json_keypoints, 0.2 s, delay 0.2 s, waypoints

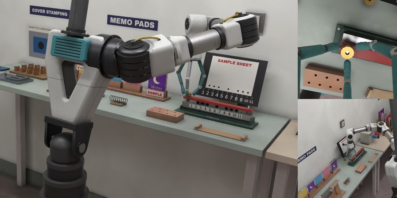R 614 -141 85, 0 0 -100, -24 -97 0, 37, tips 0 -25 199, 21 12 199, -21 12 199. Base. Camera -949 -852 530, 83 48 -27, 52 -85 7
{"arm": {"points": [614.4, -141.4, 205.2, 621.3, -113.7, 85.2, 607.7, -168.6, 85.1], "thumb": [0.0, -24.9, 199.5], "index": [21.5, 12.4, 199.1], "middle": [-21.1, 12.2, 199.5]}, "base": [0.0, 0.0, 0.000]}

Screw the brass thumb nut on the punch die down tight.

{"arm": {"points": [615.3, -141.6, 205.4, 594.4, -121.8, 85.5, 635.6, -160.6, 85.3], "thumb": [0.0, -24.6, 198.9], "index": [21.4, 12.0, 199.0], "middle": [-20.9, 12.1, 199.2]}, "base": [0.0, 0.2, 0.000]}
